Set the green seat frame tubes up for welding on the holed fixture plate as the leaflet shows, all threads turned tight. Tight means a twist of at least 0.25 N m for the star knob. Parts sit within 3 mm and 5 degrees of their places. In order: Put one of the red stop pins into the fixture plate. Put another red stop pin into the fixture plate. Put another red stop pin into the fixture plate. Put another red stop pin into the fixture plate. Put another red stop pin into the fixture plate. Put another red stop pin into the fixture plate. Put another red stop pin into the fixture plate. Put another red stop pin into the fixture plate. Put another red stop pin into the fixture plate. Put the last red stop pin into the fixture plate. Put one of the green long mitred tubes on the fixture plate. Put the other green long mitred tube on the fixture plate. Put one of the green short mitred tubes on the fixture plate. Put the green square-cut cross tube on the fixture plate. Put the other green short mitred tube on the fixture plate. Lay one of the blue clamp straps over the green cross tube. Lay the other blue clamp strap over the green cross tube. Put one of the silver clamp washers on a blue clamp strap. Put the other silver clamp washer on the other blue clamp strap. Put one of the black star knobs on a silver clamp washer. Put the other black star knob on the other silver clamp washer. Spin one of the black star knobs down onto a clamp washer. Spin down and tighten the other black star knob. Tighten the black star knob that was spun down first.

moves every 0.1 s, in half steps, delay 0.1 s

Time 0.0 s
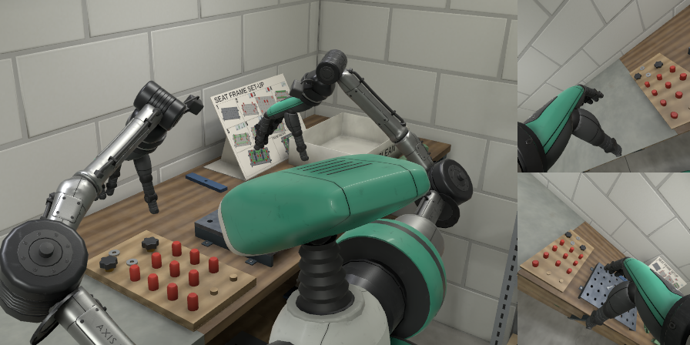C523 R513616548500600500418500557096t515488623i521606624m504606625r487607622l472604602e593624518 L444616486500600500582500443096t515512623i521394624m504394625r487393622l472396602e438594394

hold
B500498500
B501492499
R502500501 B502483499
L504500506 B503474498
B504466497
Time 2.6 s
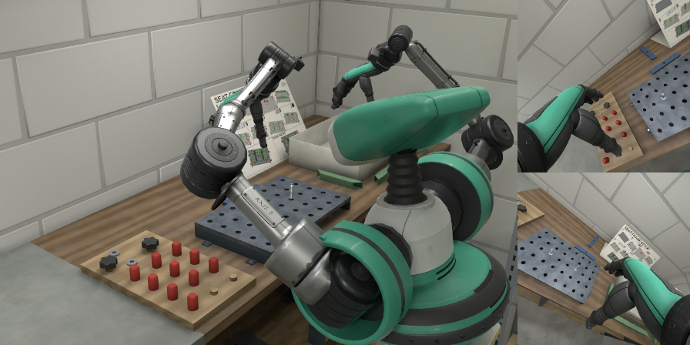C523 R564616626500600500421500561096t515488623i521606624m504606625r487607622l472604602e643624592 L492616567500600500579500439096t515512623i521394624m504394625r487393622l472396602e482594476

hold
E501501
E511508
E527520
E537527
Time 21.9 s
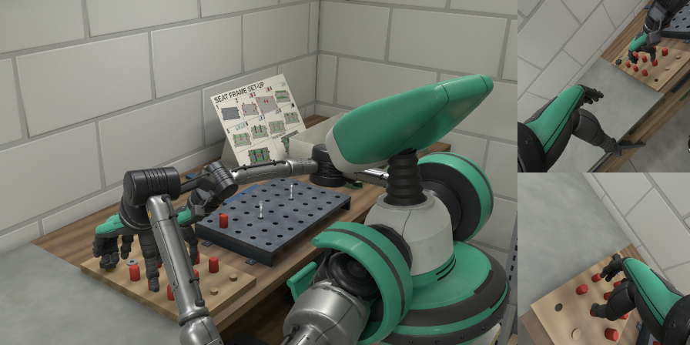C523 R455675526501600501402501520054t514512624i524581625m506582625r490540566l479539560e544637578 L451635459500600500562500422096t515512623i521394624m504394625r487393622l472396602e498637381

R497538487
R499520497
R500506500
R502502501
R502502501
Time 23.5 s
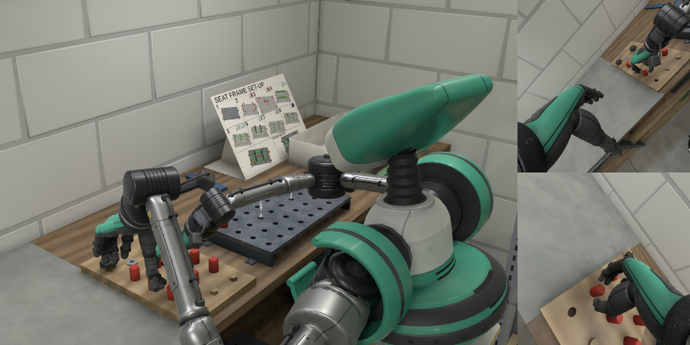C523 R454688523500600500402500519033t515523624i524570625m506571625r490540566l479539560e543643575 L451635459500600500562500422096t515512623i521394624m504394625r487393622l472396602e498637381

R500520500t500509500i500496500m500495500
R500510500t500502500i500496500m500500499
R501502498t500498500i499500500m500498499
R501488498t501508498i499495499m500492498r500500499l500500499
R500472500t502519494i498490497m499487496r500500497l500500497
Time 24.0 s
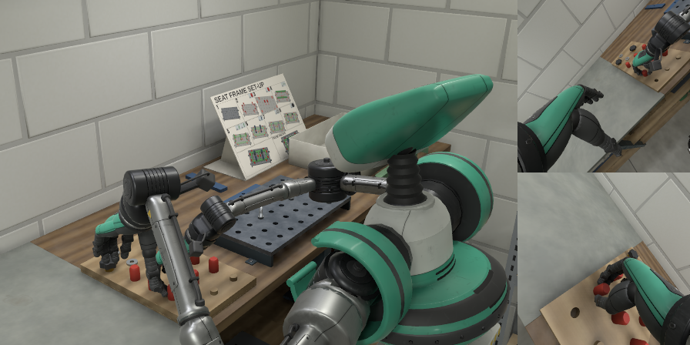C523 R454691523500600500402500519021t515528624i524563625m506565625r490540566l479539560e543646575 L451635459500600500562500422096t515512623i521394624m504394625r487393622l472396602e498637381

R502450501t502520494e497472501
R504430502t501520493i499490497m499489496r500500497e498462504
R511412510t501520493r500500497l501500498e503458511
R521408524t501522492i499489496m500488495l501501498e512462520
R536422548500504500500t501523492i498489496m500487494r500500497l501501498e530470538
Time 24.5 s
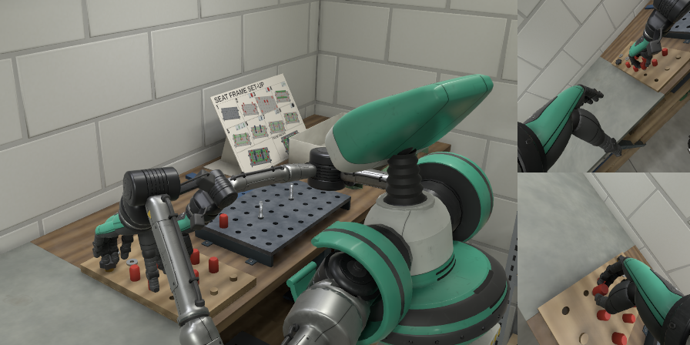C523 R455674525499600500402499519016t516531624i524561625m506562626r490540561l479540556e543638576 L451635459500600500562500422096t515512623i521394624m504394625r487393622l472396602e498637381

R552448569498510499500t501522492r500500497l500500498e545480552
R562472581498514499500t501521493l500500498
R563490587501514498500t501520493i498491497m500488495r500501497l500500498
R563498587501514498500t501519494m500489495l500501498
R563500587501512498500t500518494
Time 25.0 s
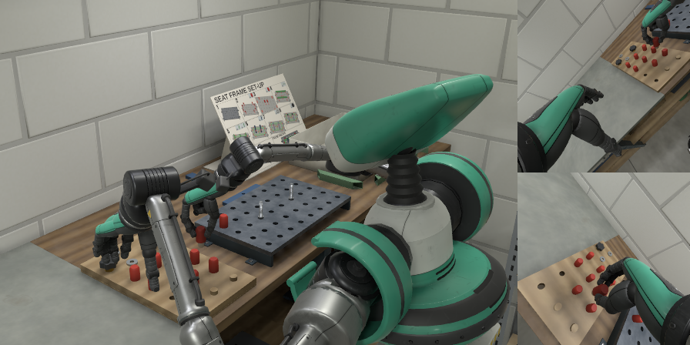C523 R470665545499600500404500529016t516531624i523561625m506562626r490541558l479540553e556635590 L451635459500600500562500422096t515512623i521394624m504394625r487393622l472396602e498637381

R565500588500512500500t500517494i499492497r499501499l500501499e584502550
R565502588498512499500r499501499l500501499e586500542
R566500586499514497500t500517495i499492498m499490496e585504535
R564502585501514498500e585504528
R560518580501512498500t501519494m499489495r500501500e586510522
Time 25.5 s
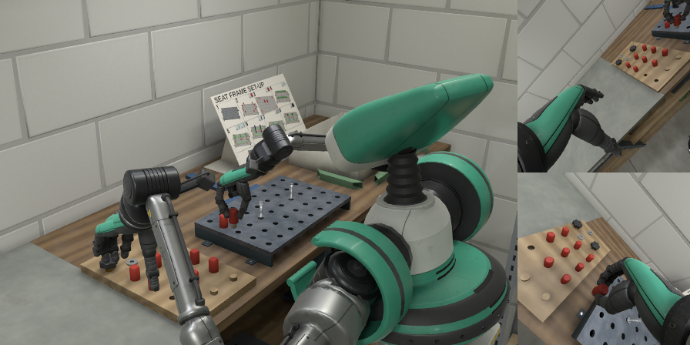C523 R488665568500600500408500540016t515531624i524561625m506562626r490542556l478542551e579636602 L451635459500600500562500422096t515512623i521394624m504394625r487393622l472396602e498637381

R553536572500510500500e582514515
R537554551t500516495
R519564528501502498500t500515495m501490495
R506548510i498493497
R502530501t500514496m500491496
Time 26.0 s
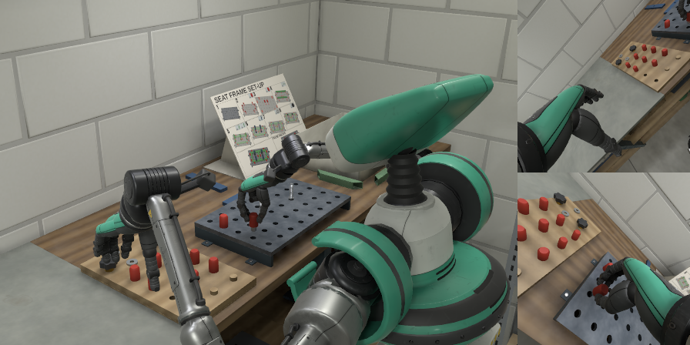C523 R498677582500600500411500546016t515530624i524561625m506562625r490543556l478542551e598641605 L451635459500600500562500422096t515512623i521394624m504394625r487393622l472396602e498637381

R500514500
R500506500t500517495m499490496
Rt500518494i499493498
R500500500t501519494i499492498m500489495
R500500500
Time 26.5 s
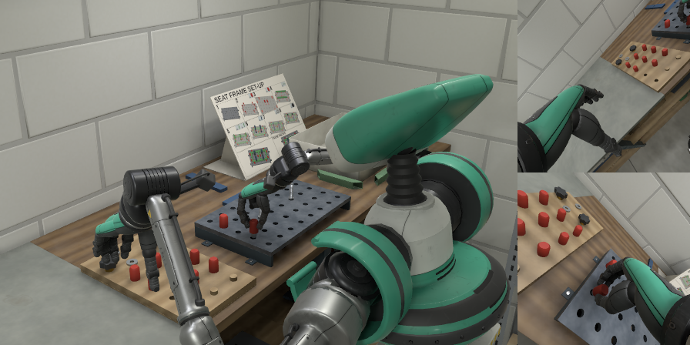C523 R498681582500600500411500546016t515530624i524561625m506562625r490543556l478542551e598642605 L451635459500600500562500422096t515512623i521394624m504394625r487393622l472396602e498637381

hold
Rt500517494
hold
Rt500516495i498493497m500490495
R499498502495500502500
R497498501489500503500
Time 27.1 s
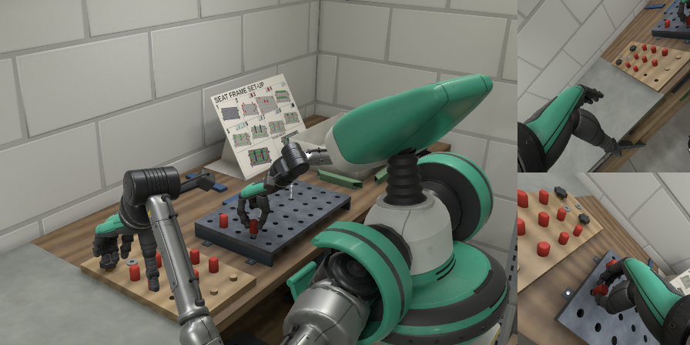C523 R498681582500600500411500546016t515530624i524561625m506562625r490543556l478542551e598642605 L451635459500600500562500422096t515512623i521394624m504394625r487393622l472396602e498637381

R499500502t500517495
R500502500t501519494i499492498m500489495
R500506500t501520493
R501508498
R501510498t501519494i498492497
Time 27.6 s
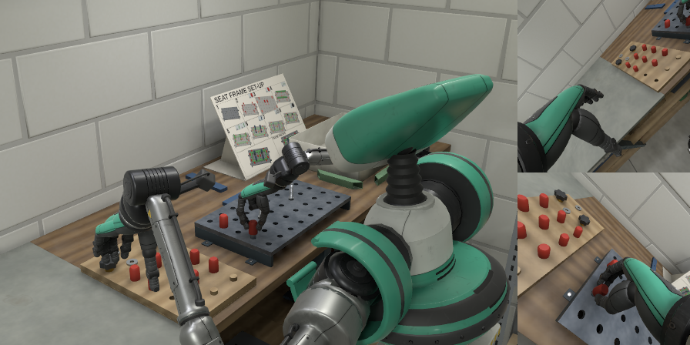C523 R497682582498600495411501546016t515530624i524560625m506562625r490543556l478542551e600643605 L451635459500600500562500422096t515512623i521394624m504394625r487393622l472396602e498637381

R500512500
R500510500t500517494
R500508500
R500508500
R500506500
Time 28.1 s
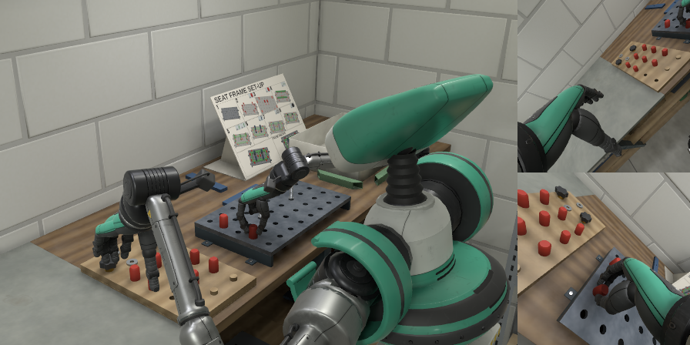C523 R498685582499600495411501546016t515530624i523560625m506562625r490543556l478542551e600644605 L451635459500600500562500422096t515512623i521394624m504394625r487393622l472396602e498637381

Rt501519494
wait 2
R500502500498500499500t500510498i499496499m500494498
R500500500t500499500i500499500m500499500
Ri500501500m500501500
R500496500t500499500i500502500m500502500
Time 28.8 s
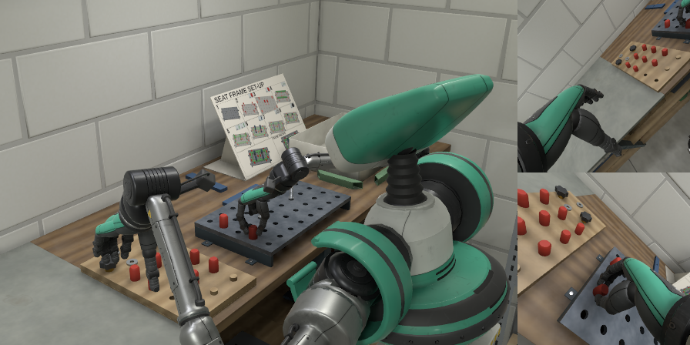C523 R497685582499600495411501546017t515529624i523561625m507562626r490543556l478542551e600644605 L451635459500600500562500422096t515512623i521394624m504394625r487393622l472396602e498637381

R502482501t500499500i500503500m500502500
R500464500t500498500i500503500m500503500
R496444494t500491500i500509500m500509500r500499502l500498502
R489432481500498500500t500486500i500514500m500514500r500498506l501497503e473472500
R468448457503488499500t500487500i500515500m500514500l501498505e450476497
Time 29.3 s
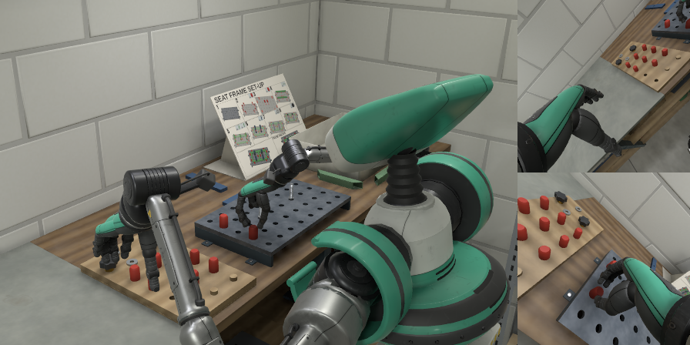C523 R497678582499600495411501546026t515525624i524566625m507567626r490542557l478541551e599642605 L451635459500600500562500422096t515512623i521394624m504394625r487393622l472396602e498637381

R450474431503480499500r500499503e427490489
R439494417503476499500i500505500r500500502l500500502e416498484
R437498416503476499500r500500502l500500502
R437500416502478501500
R438498414502478501500r500500502
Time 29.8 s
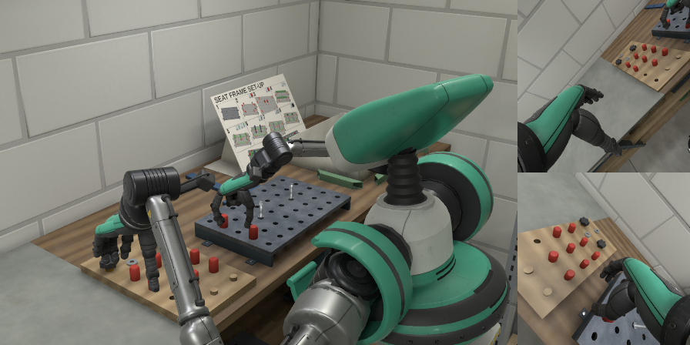C523 R484671564501600497405501530053t515513624i524581625m507581626r490540563l478539556e580639602 L451635459500600500562500422096t515512623i521394624m504394625r487393622l472396602e498637381

R440500415502476501500r500500502l500500502
R441504418504474502500r500500502e431494460
R449522429502478501500
R460538443502486501500
R475548465
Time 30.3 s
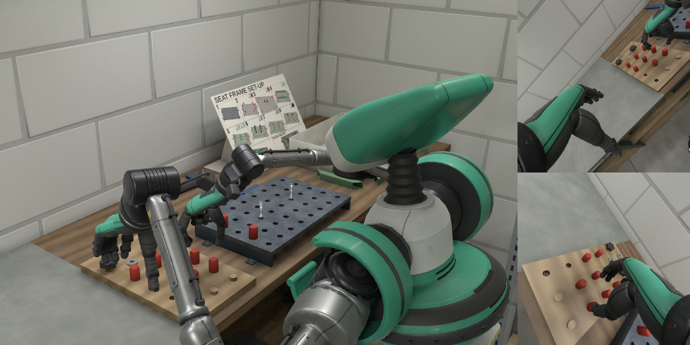C523 R468673542501600499400501508054t515512624i524581625m507581626r490540565l478539559e559639592 L451635459500600500562500422096t515512623i521394624m504394625r487393622l472396602e498637381

R488546485499498502500
R496530495
R500512500
R500504500
R500502500
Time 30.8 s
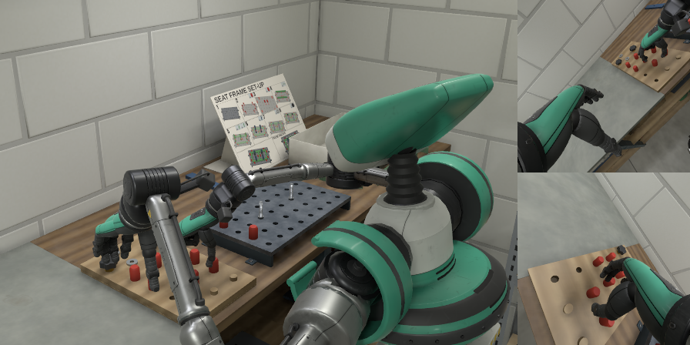C523 R464682537501600499400501505054t515512624i524581625m507581626r490540566l478539559e556644589 L451635459500600500562500422096t515512623i521394624m504394625r487393622l472396602e498637381

R500502500
R502502501
R502502501
R500502500
hold
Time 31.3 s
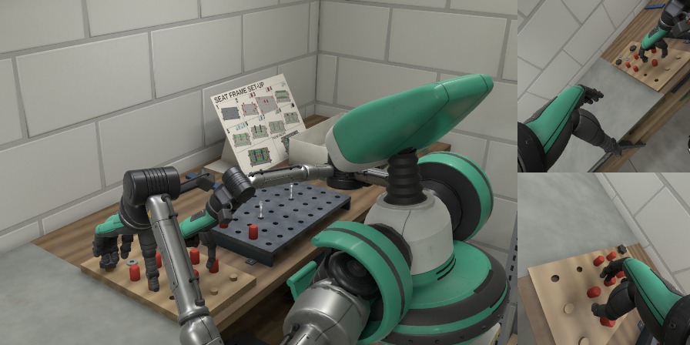C523 R464683537501600499400501505054t515512624i524581625m507581626r490540566l478539559e556644589 L451635459500600500562500422096t515512623i521394624m504394625r487393622l472396602e498637381

hold
hold
R500508500502500501500t500506500i500494500m500494499
R500520500t500512500i500489500m500488499
R501528498t500512500i500488500m500488500
R500532500t500511500i500488500m500488500
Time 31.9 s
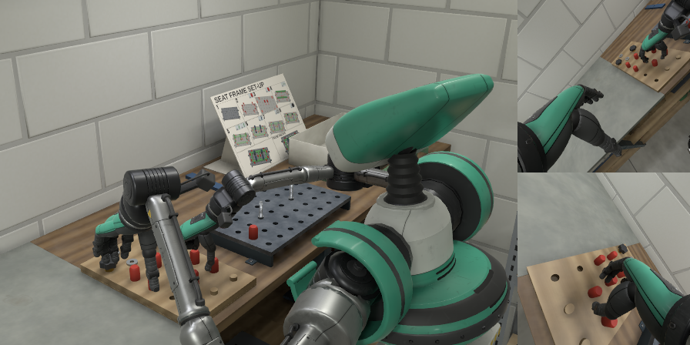C523 R464685537500600500400500505044t515517624i524576625m507576625r490540566l478539559e556645589 L451635459500600500562500422096t515512623i521394624m504394625r487393622l472396602e498637381

R500528500t500509500i500489500m500490500
R500520500t500509500i500495500m500495500
R500510500t500503500i500495500m499500500
Rt500499500i500499500m500499500
R502490501t501510497i499494498m500493497r500500499l501500499e500488504
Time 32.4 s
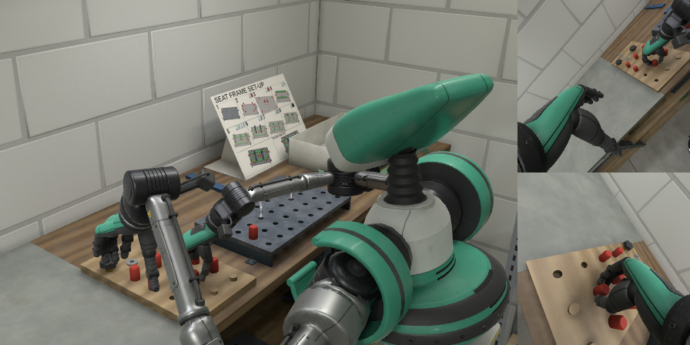C523 R464691537500600500400500505019t515529625i524563626m506564626r490540566l478539559e556648588 L451635459500600500562500422096t515512623i521394624m504394625r487393622l472396602e498637381

R502474501t502520493i498490496m500488495r500500497l501500497
R500452500t502518494i498491497m499491496
R502432501m499491497r500500497
R503416511t502518494i499491497m499490496r500500497l501501498
R505408525t502520494i499489497m500489496l501501498
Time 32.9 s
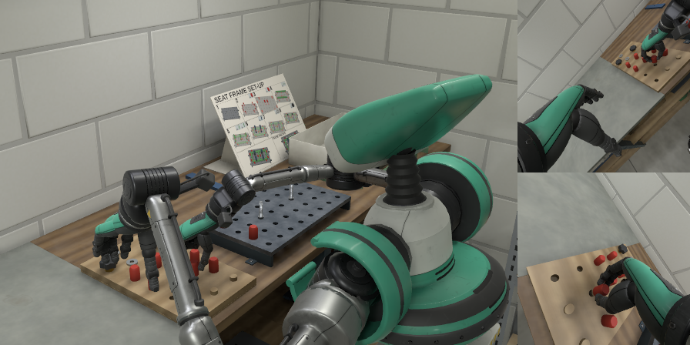C523 R464682538500600500400500506016t515531624i523561625m506563625r490540563l479539556e556643589 L451635459500600500562500422096t515512623i521394624m504394625r487393622l472396602e498637381

R507422551500504500500t502522492i498488496m500488495r500500497l500501498e520462517
R511444575500510500500m500487495l500500498
R513468592500518500500t502521492i498490496m500488495r500501497l500500498
R515486598500524500500t501519494i498491497m500489496l500501498
R513496601500522500500t501517494r500501498
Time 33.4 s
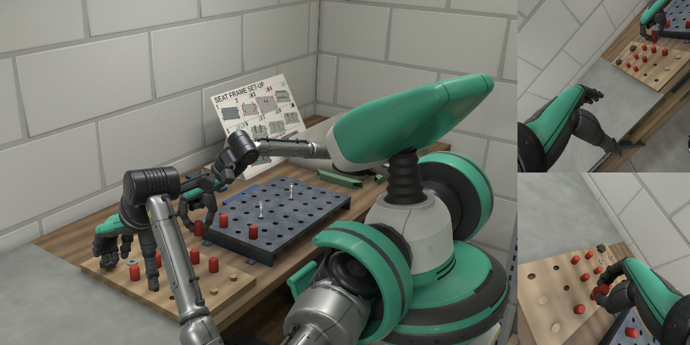C523 R466665553500600500401500513015t515531624i524560625m506563625r490541559l479540553e562636594 L451635459500600500562500422096t515512623i521394624m504394625r487393622l472396602e498637381

R514498604500520500500i498492498m499490496r500501498l500501499
R514498604500518500500t501515495i499493498m499491496l500501499e543496522
R515498602502518501500t501514496r499501499
R515498602502518501500r499501499
R516498600500520500500t501513496m500492496
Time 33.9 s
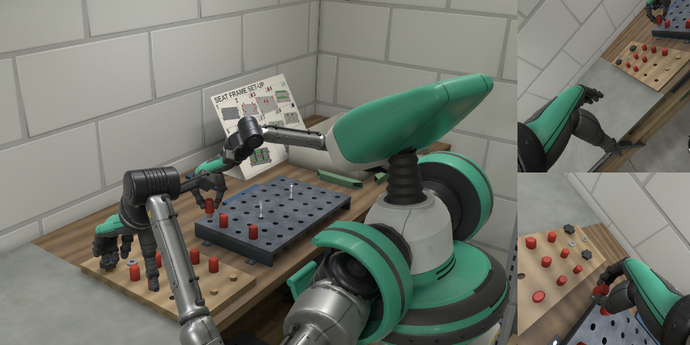C523 R470665581500600500405500532016t515531624i524560625m506563626r490542556l478542551e573636600 L451635459500600500562500422096t515512623i521394624m504394625r487393622l472396602e498637381

R514498595500522500500i499494498
R512504590500524500500m500492497
R511520584500518500500
R511540575500510500500t501515496e517508506
R507554551m500491496
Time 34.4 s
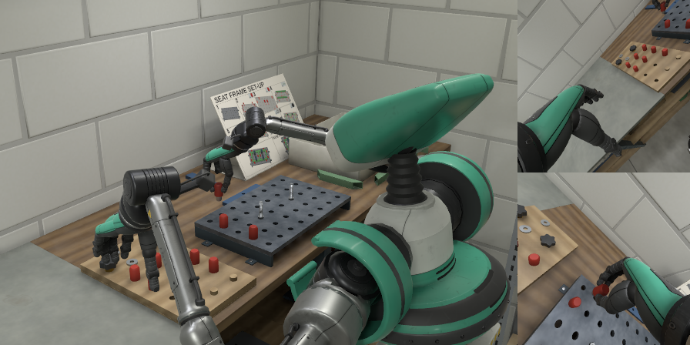C523 R474667607500600500413500549016t515531624i524560625m506563625r490543556l478542551e579637602 L451635459500600500562500422096t515512623i521394624m504394625r487393622l472396602e498637381

R504558527
R502546510
R501528503t500514496
R501512498t500513496m500492497
hold
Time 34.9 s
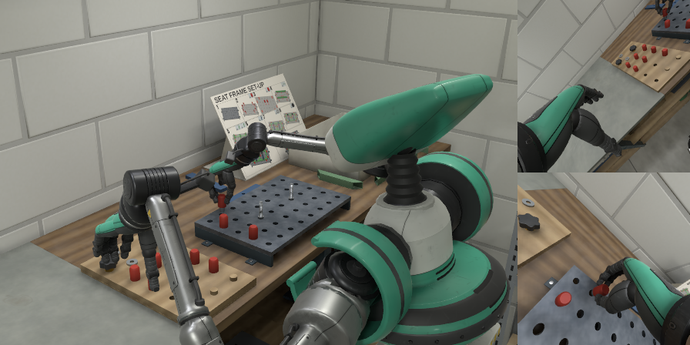C523 R475680615500600500414500550016t515531624i524560625m506563625r490543556l478542551e582642602 L451635459500600500562500422096t515512623i521394624m504394625r487393622l472396602e498637381

R500500500t500512496
R500500500i499495498
hold
Rt501513496
Rt501516495i498494498m499491496
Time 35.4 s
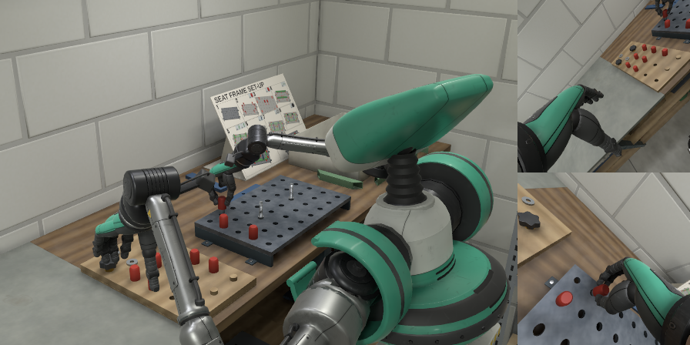C523 R475681615500600500414500550016t514530624i524560625m507563626r490543556l478542551e582642602 L451635459500600500562500422096t515512623i521394624m504394625r487393622l472396602e498637381

Rt502517495i498493498m499490496
hold
Rm500490495
R498498499503500499500i499492497
R496498500505500498500t501516495
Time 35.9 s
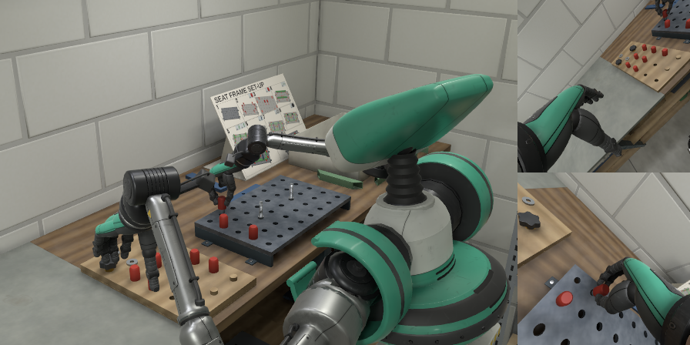C523 R475681615500600500414500550016t515531624i524560625m506563625r490543556l478542551e582642602 L451635459500600500562500422096t515512623i521394624m504394625r487393622l472396602e498637381

R496502500508500497500
R498506499
R501508498
R502510501
R502510501
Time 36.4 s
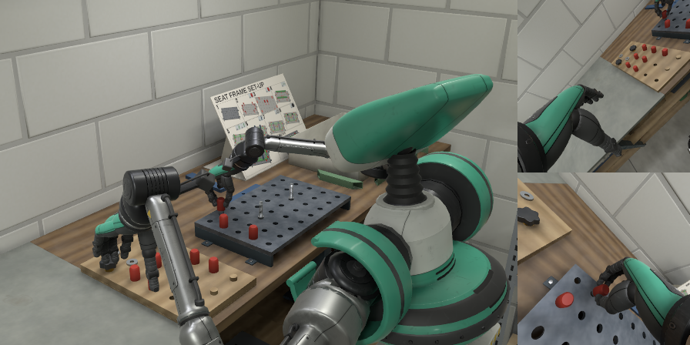C523 R475682615502600504413499550015t515531624i524560625m506562625r490543556l478542551e580642602 L451635459500600500562500422096t515512623i521394624m504394625r487393622l472396602e498637381

R502512501t501518494i498493498
R499514502
R499510502
R500508500
R500508500
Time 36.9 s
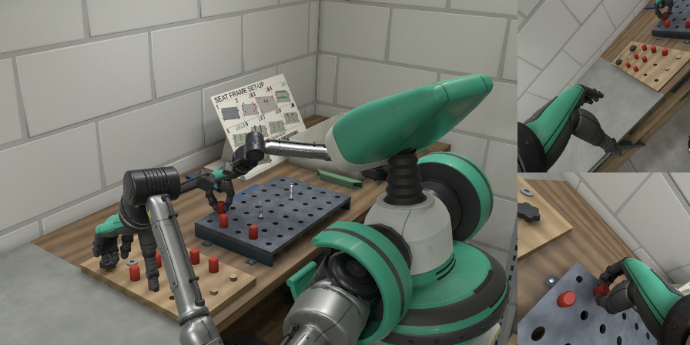C523 R475685615502600504413499550016t515530624i524560625m506562625r490543556l478542551e581643602 L451635459500600500562500422096t515512623i521394624m504394625r487393622l472396602e498637381

R499506502
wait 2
Rt500509498i499496499m500495498
Rt500499500i500499500m500499500
R500500500i500501500m500501500
R500496500t500499500i500502500m500502500
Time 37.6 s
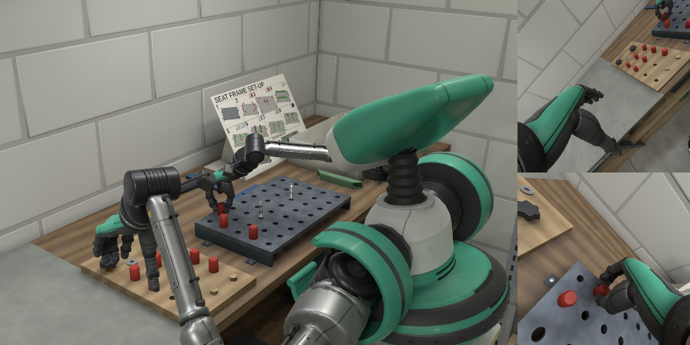C523 R475686615501600504414499550018t514529624i524560625m506563625r490543556l478542551e581644602 L451635459500600500562500422096t515512623i521394624m504394625r487393622l472396602e498637381

R502482501t500499500i500503500m500503500
R501462498t500498500i500503500m500503500
R501438489t500491500i500511500m500508500r500500503l501498502
R501426471500498500500t501486500i500515500m500513500r500499504l500499503e493466501
R500446439497490501500t501486500i500516500m500514500r500498507l501498506
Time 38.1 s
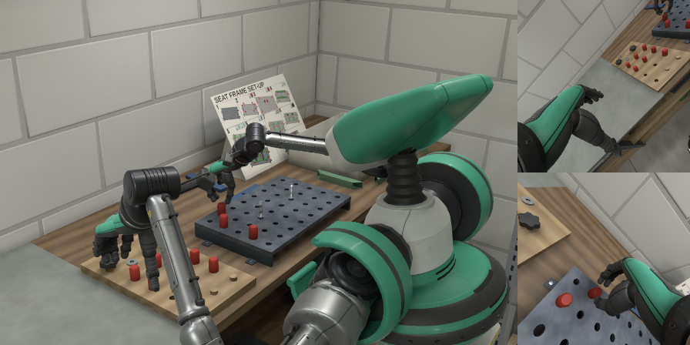C523 R475676613501600504414499550030t514523624i524568625m506569625r490542557l478541552e580641602 L451635459500600500562500422096t515512623i521394624m504394625r487393622l472396602e498637381

R500476408497480501500t501492500
R501494393498478499500r500501504l500500503
R502498391498478499500t500499500r500500502l500500502
R500500390497480501500r500500502l500500502
R500502390496480500500l501499502e480498492
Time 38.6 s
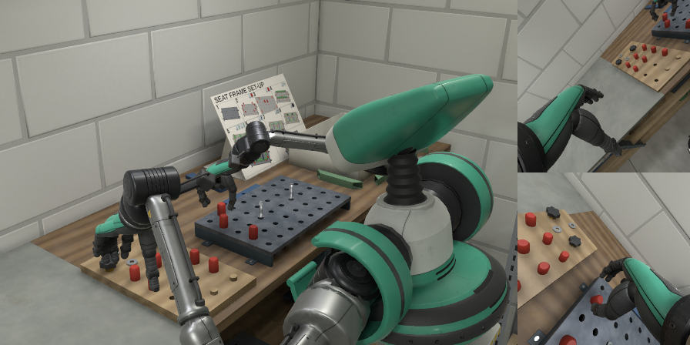C523 R475671587500600503406499534054t515512624i524581625m506581625r490541564l478540558e579639602 L451635459500600500562500422096t515512623i521394624m504394625r487393622l472396602e498637381

R500500390496480498500
R500502390498478499500r500499501
R501516397497478501500
R500532412497480501500
R500546439
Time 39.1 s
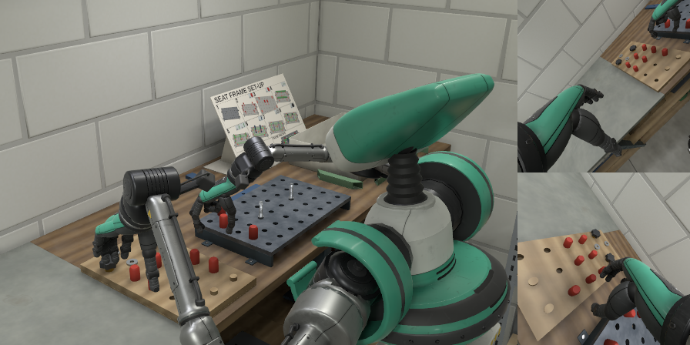C523 R475673558500600500401500515054t515512624i524581625m506581625r490540566l479539559e572640599 L451635459500600500562500422096t515512623i521394624m504394625r487393622l472396602e498637381

R499550466498496499500
R500536487e498510499
R501518498
R502508501
hold
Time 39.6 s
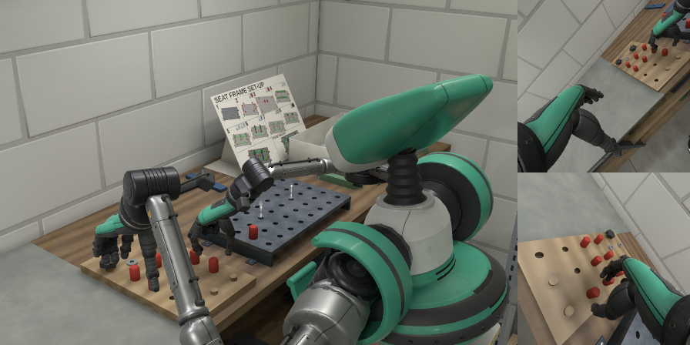C523 R474682552500600499401500512054t515512624i524581625m506581625r490540566l479539559e569644597 L451635459500600500562500422096t515512623i521394624m504394625r487393622l472396602e498637381

R500502500
hold
R500502500
R500502500
R500502500
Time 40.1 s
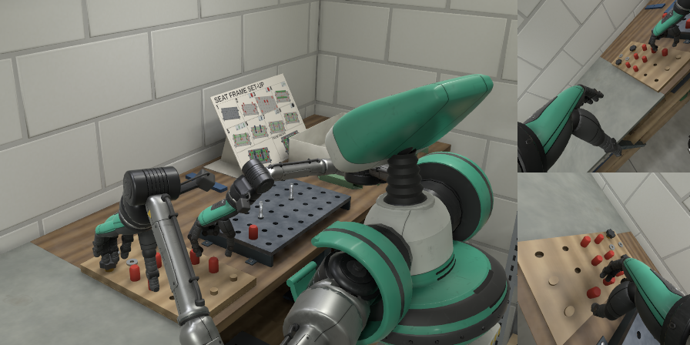C523 R474683551500600499401500512054t515512624i524581625m506581625r490540566l479539559e569644597 L451635459500600500562500422096t515512623i521394624m504394625r487393622l472396602e498637381

hold
hold
R500510500t500503500i500497500m500497500
R500520500502502501500t500509500i500492500m500492500
R502528501t500512500i500488500m500488500
R503530499t500511500i500488500m500488500
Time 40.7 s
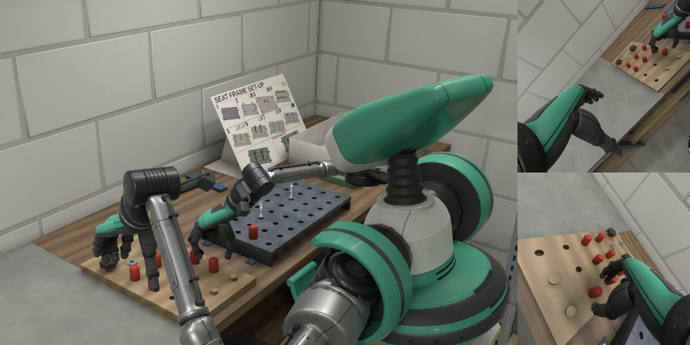C523 R474685552500600500401500513048t515515624i524578625m506578625r490540566l479539559e569646597 L451635459500600500562500422096t515512623i521394624m504394625r487393622l472396602e498637381

R500528500t500510500i500488500m500488500
R500522500t500510500i500495500m500495500
Rt500508500i500494500m500495500
Rt500504500m500499500
R500486500t500504499i499496499m500496499
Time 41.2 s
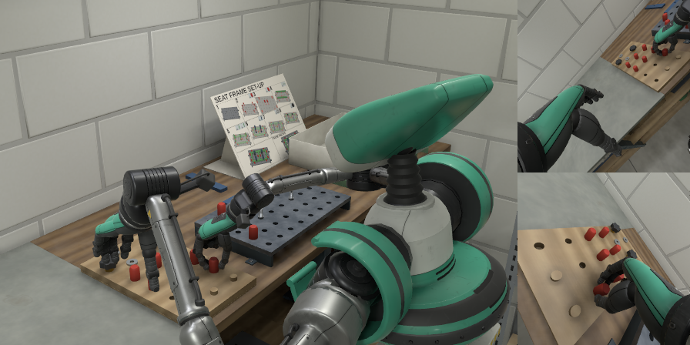C523 R474692551500600500401500513019t515530625i524564626m506565626r490540566l479539559e570649597 L451635459500600500562500422096t515512623i521394624m504394625r487393622l472396602e498637381

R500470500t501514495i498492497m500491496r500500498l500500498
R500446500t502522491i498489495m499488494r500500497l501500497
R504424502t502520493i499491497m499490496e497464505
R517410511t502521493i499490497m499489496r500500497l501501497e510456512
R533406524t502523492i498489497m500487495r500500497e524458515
